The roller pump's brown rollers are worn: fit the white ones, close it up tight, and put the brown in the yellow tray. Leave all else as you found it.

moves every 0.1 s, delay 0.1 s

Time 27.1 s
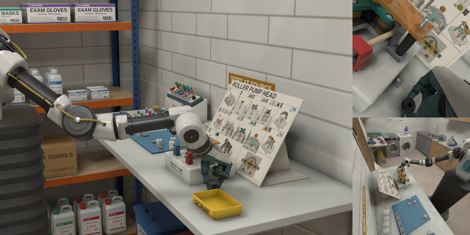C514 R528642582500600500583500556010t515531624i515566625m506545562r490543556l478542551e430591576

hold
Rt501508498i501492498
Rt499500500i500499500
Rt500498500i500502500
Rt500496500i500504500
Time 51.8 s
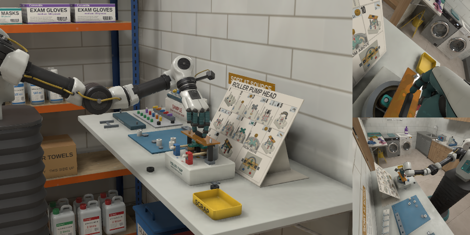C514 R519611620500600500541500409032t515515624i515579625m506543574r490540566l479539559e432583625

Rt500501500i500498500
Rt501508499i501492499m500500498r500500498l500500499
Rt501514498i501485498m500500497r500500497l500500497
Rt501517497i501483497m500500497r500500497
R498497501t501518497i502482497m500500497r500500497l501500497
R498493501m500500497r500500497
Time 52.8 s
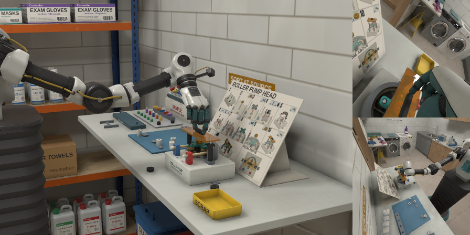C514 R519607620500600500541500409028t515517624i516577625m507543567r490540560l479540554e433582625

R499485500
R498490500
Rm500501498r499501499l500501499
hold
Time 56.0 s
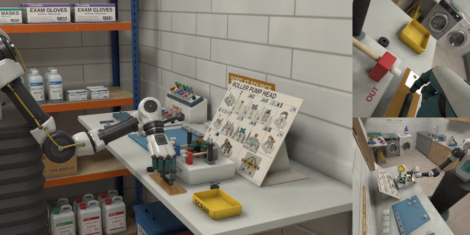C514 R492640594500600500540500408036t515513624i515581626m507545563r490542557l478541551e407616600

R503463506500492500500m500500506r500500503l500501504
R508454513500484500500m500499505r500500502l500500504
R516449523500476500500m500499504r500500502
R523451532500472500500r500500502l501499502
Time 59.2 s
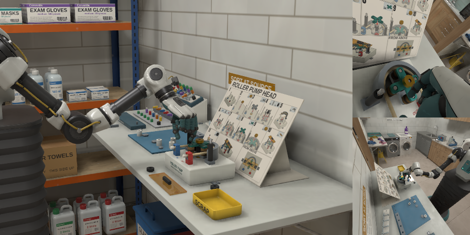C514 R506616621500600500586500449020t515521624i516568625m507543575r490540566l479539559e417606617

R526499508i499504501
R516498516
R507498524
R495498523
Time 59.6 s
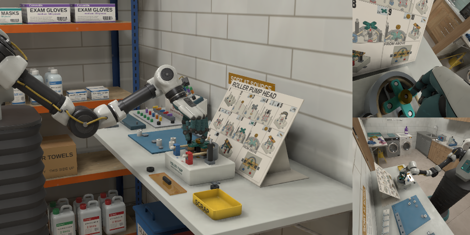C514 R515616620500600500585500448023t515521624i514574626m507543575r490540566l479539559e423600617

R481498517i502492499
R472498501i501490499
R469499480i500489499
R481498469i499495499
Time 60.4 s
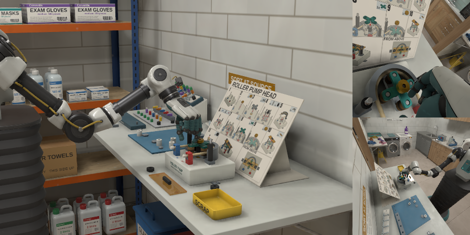C514 R511616619500600500586500449021t515521624i515569625m507543575r490540566l479539559e420603616

R507498524i501501500
R495498524i502496500
R481499517i502492499
R472498501i501490499
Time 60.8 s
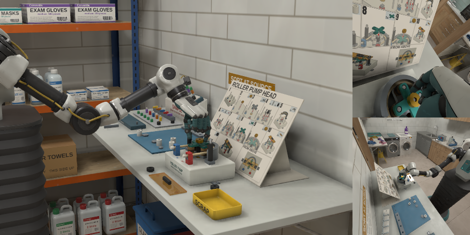C514 R516616625500600500586500449026t515521624i515580626m507543575r490540566l479539559e423599621

R469498480i500489499
R481498470i499495499
R506499480i499501500
R524499496i499503500
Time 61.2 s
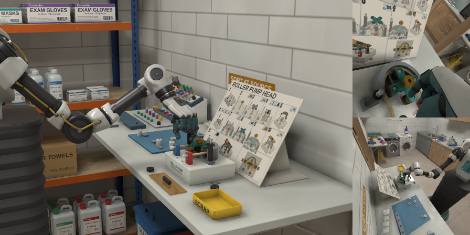C514 R507616623500600500586500449021t515521624i516569625m507543575r490540566l479539559e417606617

R525498508i499503501
R516498516
R507498524i501501500
R495498524i502496500
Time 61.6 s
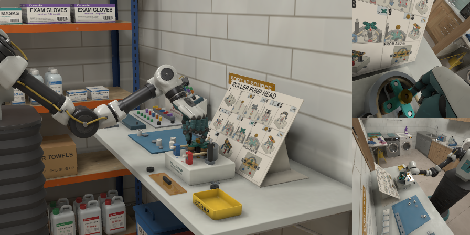C514 R516616620499600500586500448024t515521624i513576626m507543575r490540566l479539559e423600617

R481498517i502492499
R472498501i501490499
R469498480i500489499
R480498469
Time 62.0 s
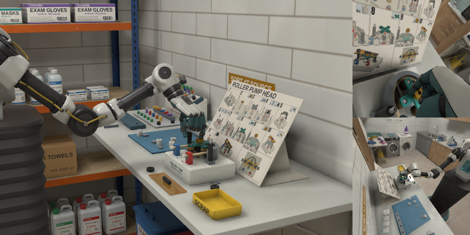C514 R512616628500600500586500449022t515521624i517573625m507543575r490540566l479539559e420602622

R505499480i499501500
R523499496i499503500
R526498508i499503500
R517498511
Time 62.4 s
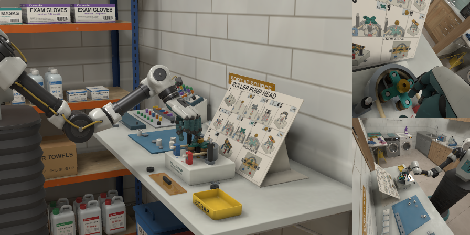C514 R511616619500600500586500449021t515521624i515570625m507543575r490540566l479539559e420603616

Ri501501500
hold
R497498503i502496500
R497498502i502494500
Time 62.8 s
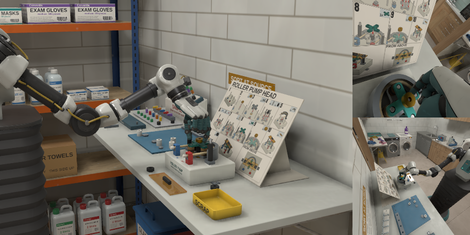C514 R517616621499600500586500448024t515521624i514576625m507543575r490540566l479539559e423599617

hold
R497498504i501492499
R497498512i501492499
R495498520i501491499
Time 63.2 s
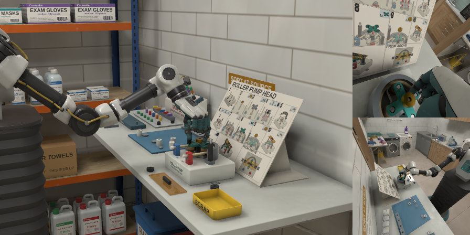C514 R517616621500600500586500448024t515521624i515576626m507543575r490540566l479539559e423599618

R485498519i501489499
R474498510i501488499
R469498488i500489498
R473498472i499496499
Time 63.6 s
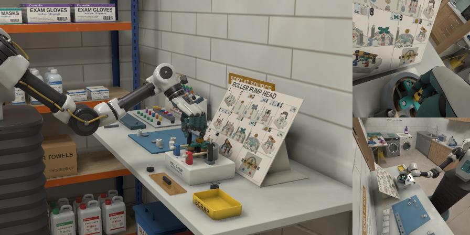C514 R513616628500600500586500449021t515521624i517569625m507543575r490540566l479539559e420601622

R497499475i499504500
R519499490i499506501
R527499504
R520498512
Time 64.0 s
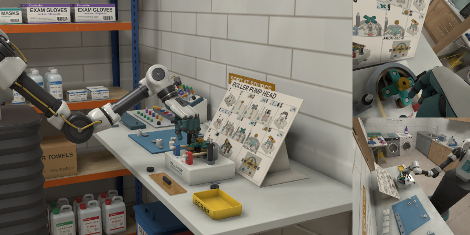C514 R510616619500600500586500449021t515521624i515569625m507543575r490540566l479539559e420604615

R510498521i501502500
R500498525
R486498520i502494500
R475498509i501491500
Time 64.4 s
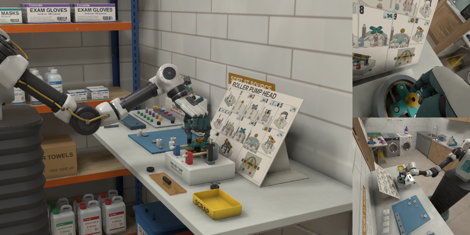C514 R517616624500600500586500448026t515521624i514580626m507543575r490540566l479539559e423599620

R469498489i500489499
R473498471i500491499
R495498474i499498499
R518499489i499502500
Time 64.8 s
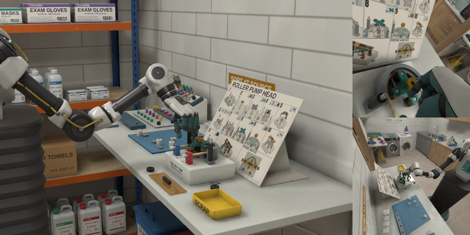C514 R507615622500600500586500449021t515521624i516569625m507543575r490540566l479539559e417606618

R526499504i499503500
R521498513i500503501
R511498521
R500498526
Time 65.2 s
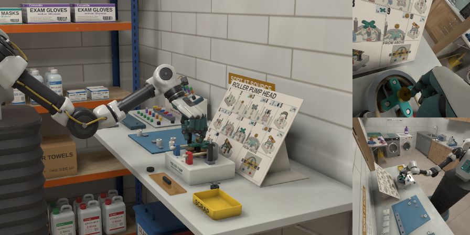C514 R515616620499600500585500448023t515521624i514574625m507543575r490540566l479539559e423600617

R486498520i501494499
R475498509i501491499
R469498488i500491499
R473498471i499494499
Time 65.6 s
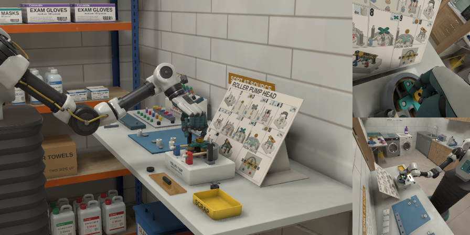C514 R513615628500600500586500449023t515521624i516574626m507543575r490540566l479539559e421601622

R496499475i500499500
R518499489i500502500
R526499504
R521498510i499502500
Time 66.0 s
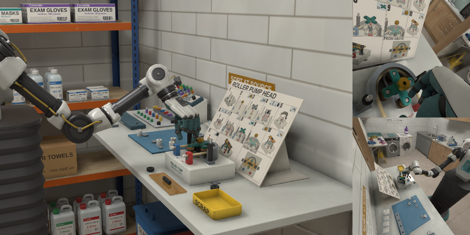C514 R510615619500600500586500449021t515521624i516570625m507543575r490540566l479539559e420604615

R514498508
R509497501
R504497497
hold
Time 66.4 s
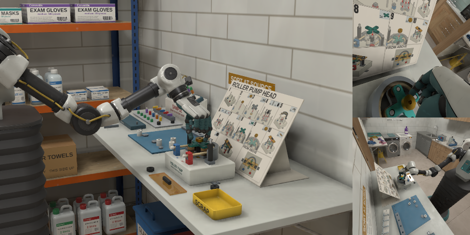C514 R518616621499600500586500449023t515521624i515573625m507543575r490540566l479539559e425598617

hold
hold
Rt499505500i500495500
hold
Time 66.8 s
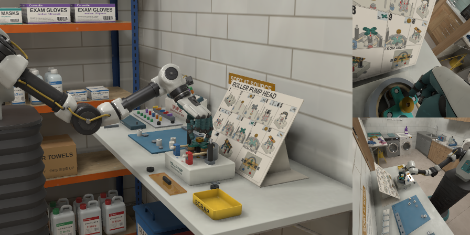C514 R519615620500600500586500449022t515521624i515573625m507543575r490540566l479539559e425598617

Rt500505500i500495500
Rt500504500i500495500
Rt500504500i500495500
Rt500504500i501500500
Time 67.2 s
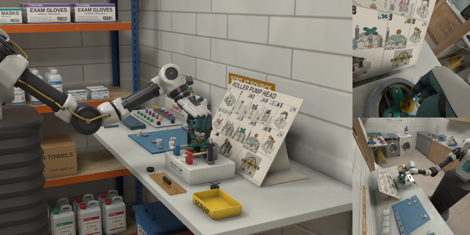C514 R519615620500600500586500449014t515527624i515567626m507543575r490540566l479539559e425598617

Rt500501500i500497500
Rt501507498i501491498m500500498r500500499
Rt501513496i502484495m500500497r500500497l500500498
Rt501516495i503481494m500500497
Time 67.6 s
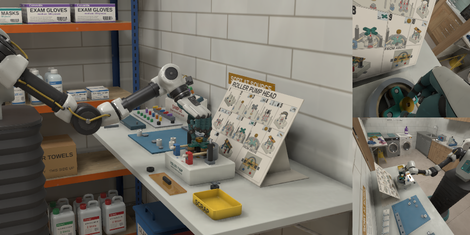C514 R519615620500600500586500449012t515529624i515567626m507543574r490540566l479539559e425598617

R499497501m500500497r500500497l501500497
R498490501m500500497r500500497
R495483502500498500500m500500497r500500497l501501498
R485485505500492499500m500500497r500500497l500500498
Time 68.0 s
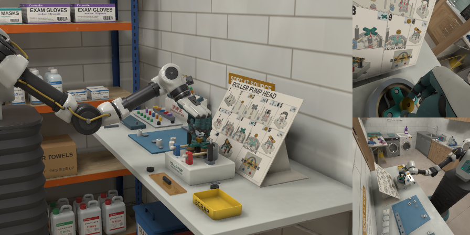C514 R519614620500600500586500449010t515529624i515565625m507544570r490540562l479539556e425598617

R473492508500484499500
R462500511500475500500m500500497r500500497l500500498
R457502514500467500500
R457506516500463501500t502516495i503484495m500500497r500501498l500501498
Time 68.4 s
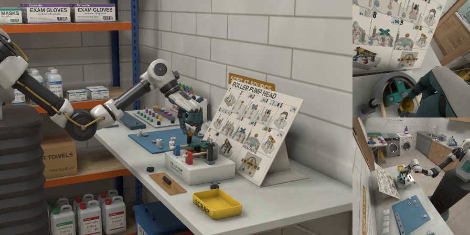C514 R509611623501600500595499468010t515529624i515565625m507544567r491540559l479539554e419604615

R462507518500462501500
R467509520500462500500
R470510521500462500500t501516495m500501499r499501499l500501499
R473511522500462501500
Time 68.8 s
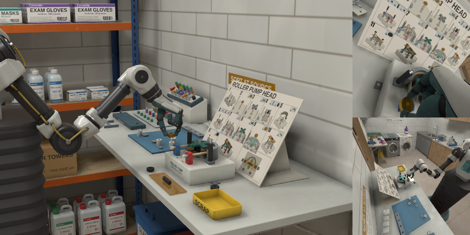C514 R494615631501600500598499521010t516529624i516565625m507544564r491541557l479540552e409614610

R474513523501462501500
R476516525501462501500r500502499l500501500
R477519526501462500500
R479525527501462500500
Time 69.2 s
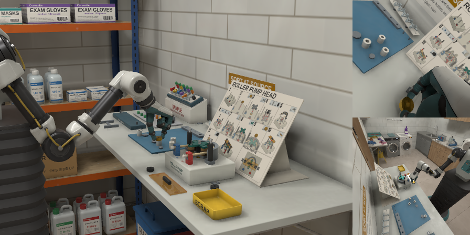C514 R483621640500600500573500569011t515529624i516565625m507545563r490542556l478541551e404617605

R480530526500463501500
R485533521500470501500
R490532514501477500500
R495527507501487500500
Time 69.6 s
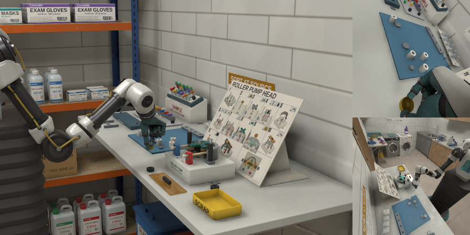C514 R476633650500600499530500595011t515529624i516565625m507545563r490543556l478542551e403618607

R498519502
R498509500
hold
hold
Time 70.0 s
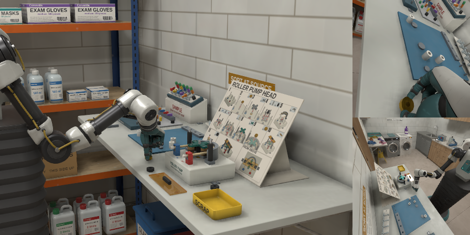C514 R475642652500600500519500598011t515529624i516565625m507545563r490543556l478542551e401619606

R499498501
hold
hold
Rt502516495
R500498501
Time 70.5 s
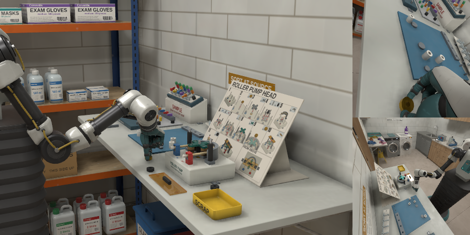C514 R475642652500600500519500598011t515529624i516565625m507545563r490543556l478542551e401619606

hold
hold
hold
Rt501508498i501491498
Rt499500500i500499500
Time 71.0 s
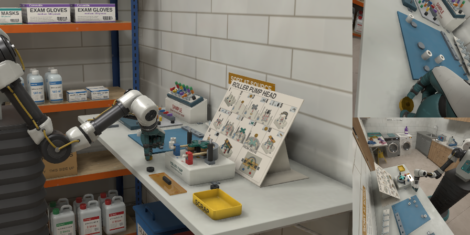C514 R475642652500600500519500598011t516529624i516565625m507545563r490543556l478542551e402618607

Rt500498500i500502500
Rt500496500i500504500
Rt500492500i500508500m500499503r500499502l500499501
Rm500500506r500497503l500500503
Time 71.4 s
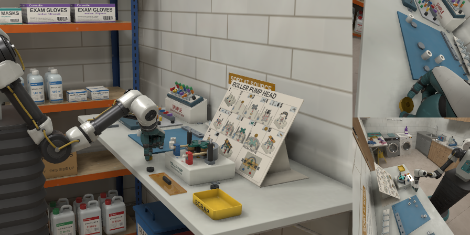C514 R475642652500600500519500598016t516526624i516569626m507545563r490543556l478542551e402618607

Rt499495500i499504500m500499507r500499505l500499504
Rm499500506r500499503l501497504
Rm499500505r500500502l501498505
Rr500500502
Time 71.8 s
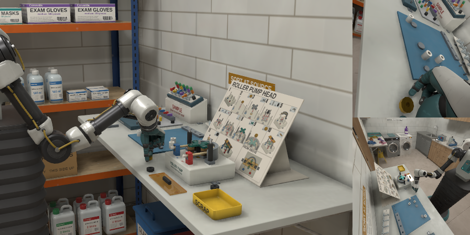C514 R475642652500600500519500598025t515520624i515574626m506544571r490541561l478539556e402618607

R498493500m500500502r500500502
R498485500r500500502l500500502
R500474497r500500502
R502464491500501500500r500500502
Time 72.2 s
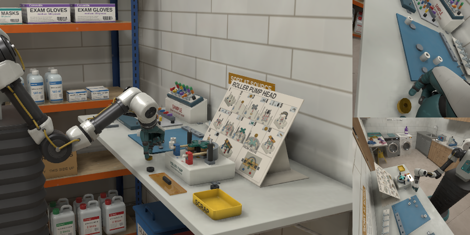C514 R475638652500600500519500598025t515519624i515574626m506543574r490541563l478539559e402618607

R506458478500503500500r500500502
R510458464500504500500
R518460455500504500500
R526465453500505501500
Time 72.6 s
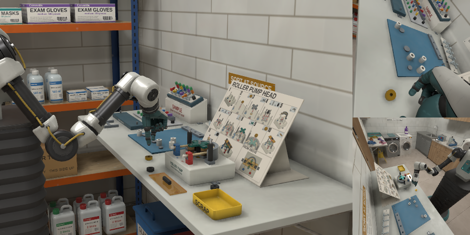C514 R478622641501600500523500597025t515519624i515574626m506543574r490541566l478539560e410615597

R538471459500506501500
R548477470500506500500
R554484481500505500500
R556491490500504499500
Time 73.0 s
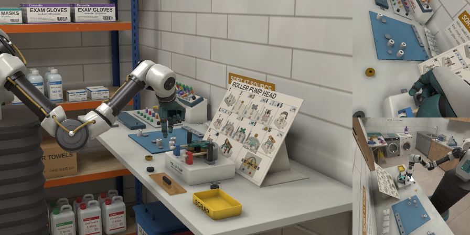C514 R495611624499600501531499595025t515519624i515574626m506543574r490541566l478539560e422602582

R553497495499503499500
R543502496499503499500
R530504495
R515504496
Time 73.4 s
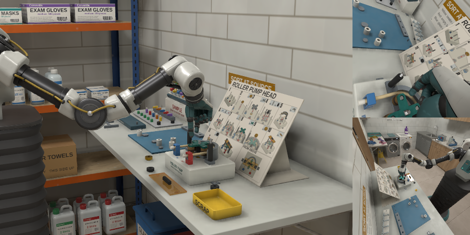C514 R516611621499600501535500594025t515519624i515574626m506543574r490541566l478539560e435588591

R504502499
hold
hold
hold
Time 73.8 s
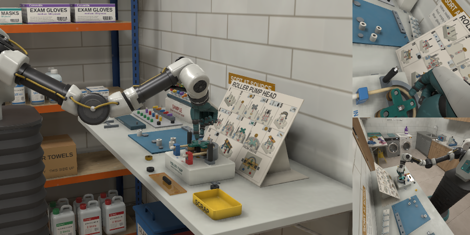C514 R519612620500600500535500594025t515519624i515574626m506543574r490541566l478539560e437585593

hold
R499506500
R498513500
R498517500
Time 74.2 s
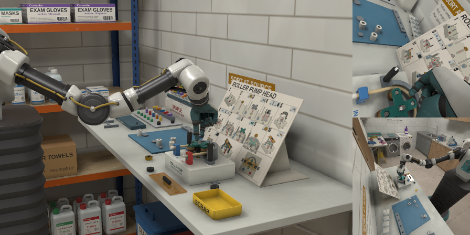C514 R519614620500600500535500594025t515519624i515574626m506543574r490541566l478539560e437585593

R498514500
R498508500
R498502501
hold
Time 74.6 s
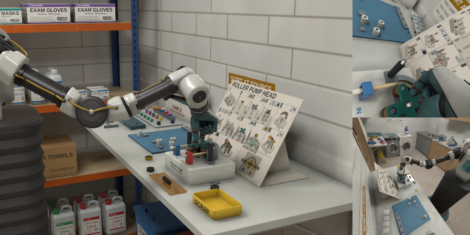C514 R519620620500600500535500594025t515519624i515574626m506543574r490541566l478539560e436587593

hold
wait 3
R498497500
hold
R498498500
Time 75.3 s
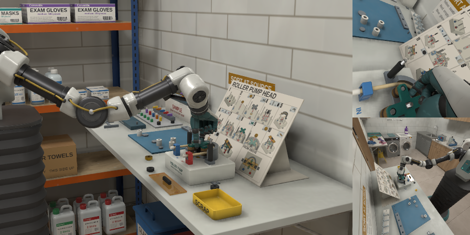C514 R519620620500600500535500594025t515519624i515574626m506543574r490541566l478539560e436587593

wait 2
Rt500505500i500493499
hold
Ri500494500
Rt500501500i500499500
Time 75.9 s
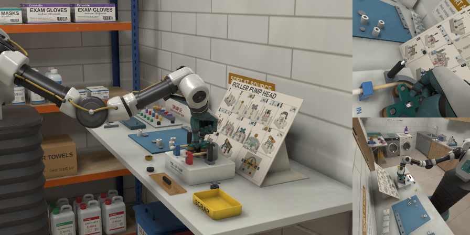C514 R519620620500600500535500594019t515523624i515570626m506543574r490541566l478539560e435587593

Rt501506499i501494499m500500499r500500499l501500499
Rt501512497i502488497m500500497r500500497l501500497
Rt501515496i502485496
Rm500500497r500500497l501500497
R498495500t501515497i501484496m500500497r500500497l501500497
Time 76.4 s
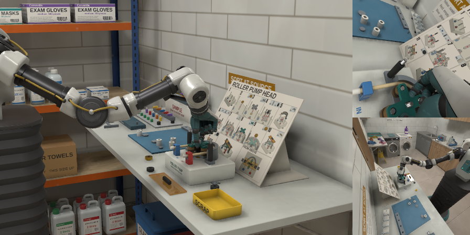C514 R519620620500600500535500594017t515525624i516568625m506543571r490541563l479539557e435587593

R498491500m500500497
R498487501i502484496m500500497r500500497l500500498
R498485501t501510498i502490498m500500497l500500498
R498485501t501507499i501493499m500500497r500501497l500500498
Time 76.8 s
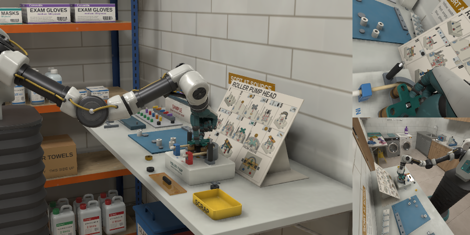C514 R519617620500600500535500594017t515524624i515568625m506544567r490540559l479539554e436587593

R498486500m500500497l500501498
R499489500m500501498
R499493501r499501499l500501499
hold
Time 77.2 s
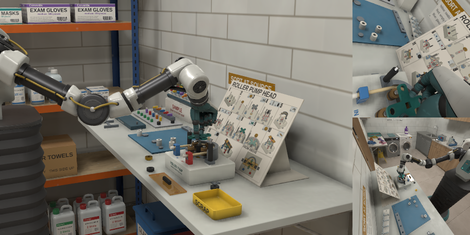C514 R519612620500600500535500594018t515524625i515569626m506544564r490541557l479540552e437585593

hold
R498498500
R492498502
R482497505
R469497506
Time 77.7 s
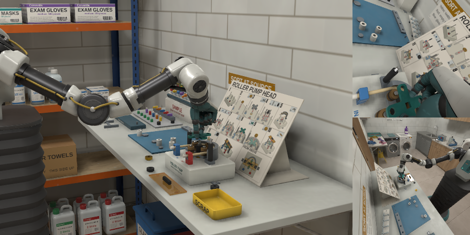C514 R518612620500600500535500594018t515524625i515569626m506544564r490542557l478541552e436586592

R456500506500499500500
R446504507t500510498i501490498r500501500l500501500
R441509512500499500500t500511497i502488497
R440514521500498501500t500513497i502487496m500501499r500501499l500501499
